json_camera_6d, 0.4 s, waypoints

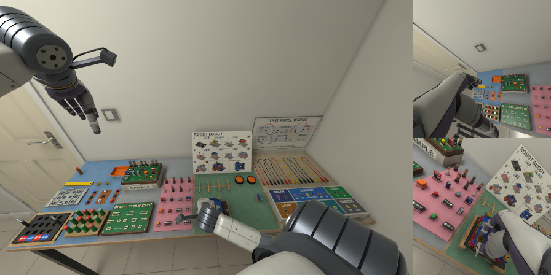R -21 381 670, -1 82 57, -9 -56 82, 4, tips 14 33 124, 16 59 126, 6 44 71, -10 40 62, -21 39 56. L -335 -47 412, 0 82 57, 61 46 -65, 96, tips 15 12 123, 21 -106 124, 4 -106 125, -13 -107 122, -28 -104 102. Base. Camera 787, 0 -82 -57
{"right": {"position": [-0.021, 0.381, 0.670], "rotation": [-0.995, 0.047, -0.083, -0.095, -0.563, 0.821], "gripper": 0.004, "thumb": [0.014, 0.033, 0.124], "index": [0.016, 0.059, 0.126], "middle": [0.006, 0.044, 0.071], "ring": [-0.010, 0.040, 0.062], "little": [-0.021, 0.039, 0.056]}, "left": {"position": [-0.335, -0.047, 0.412], "rotation": [0.795, -0.348, 0.496, 0.606, 0.455, -0.652], "gripper": 0.096, "thumb": [0.015, 0.012, 0.123], "index": [0.021, -0.106, 0.124], "middle": [0.004, -0.106, 0.125], "ring": [-0.013, -0.107, 0.122], "little": [-0.028, -0.104, 0.102]}, "base": [0.000, 0.000, 0.000]}

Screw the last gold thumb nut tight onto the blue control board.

{"right": {"position": [-0.022, 0.380, 0.670], "rotation": [-0.696, -0.410, 0.590, 0.718, -0.397, 0.571], "gripper": 0.000, "thumb": [0.016, 0.044, 0.121], "index": [0.018, 0.048, 0.122], "middle": [0.006, 0.044, 0.067], "ring": [-0.010, 0.040, 0.060], "little": [-0.020, 0.040, 0.054]}, "left": {"position": [-0.335, -0.047, 0.413], "rotation": [0.796, -0.348, 0.496, 0.606, 0.455, -0.653], "gripper": 0.096, "thumb": [0.015, 0.012, 0.123], "index": [0.021, -0.106, 0.124], "middle": [0.004, -0.106, 0.125], "ring": [-0.013, -0.107, 0.122], "little": [-0.028, -0.104, 0.102]}, "base": [0.000, 0.000, 0.000]}
